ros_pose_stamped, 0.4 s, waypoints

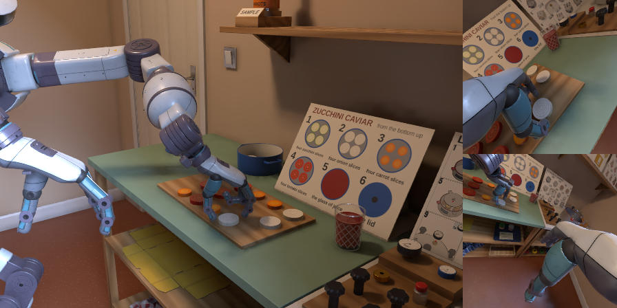R 491 -490 186, 0 0 -100, 100 0 0, 119, tips 21 -14 152, 30 130 154, 6 130 155. L 811 -178 32, 1 -1 -100, -99 -11 -1, 42, tips 22 -15 147, 21 -101 149, 9 -55 93. Base. Camera 731 -1199 543, 8 95 -32, 100 -9 0
right_pose: {position: {x: 0.4907, y: -0.4904, z: 0.1856}, orientation: {x: 0.707, y: 0.707, z: 0.000, w: 0.000}}
right_gripper: {position: 0.1190}
right_thumb: {thumb_x: 0.0213, thumb_y: -0.0135, thumb_z: 0.1519}
right_index: {index_x: 0.0300, index_y: 0.1296, index_z: 0.1536}
right_middle: {middle_x: 0.0057, middle_y: 0.1302, middle_z: 0.1545}
left_pose: {position: {x: 0.8107, y: -0.1780, z: 0.0319}, orientation: {x: 0.744, y: -0.668, z: 0.005, w: 0.000}}
left_gripper: {position: 0.0419}
left_thumb: {thumb_x: 0.0220, thumb_y: -0.0153, thumb_z: 0.1473}
left_index: {index_x: 0.0214, index_y: -0.1007, index_z: 0.1488}
left_middle: {middle_x: 0.0085, middle_y: -0.0545, middle_z: 0.0925}
base: {forward: 0.0000, left: 0.0000, turn_left: 0.000}

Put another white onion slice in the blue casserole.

right_pose: {position: {x: 0.4905, y: -0.4905, z: 0.1859}, orientation: {x: 0.707, y: 0.707, z: 0.000, w: 0.000}}
left_pose: {position: {x: 0.8107, y: -0.1780, z: 0.0259}, orientation: {x: 0.744, y: -0.669, z: 0.006, w: 0.000}}
left_gripper: {position: 0.0410}
left_thumb: {thumb_x: 0.0210, thumb_y: -0.0157, thumb_z: 0.1471}
left_index: {index_x: 0.0213, index_y: -0.1002, index_z: 0.1482}
left_middle: {middle_x: 0.0086, middle_y: -0.0546, middle_z: 0.0921}
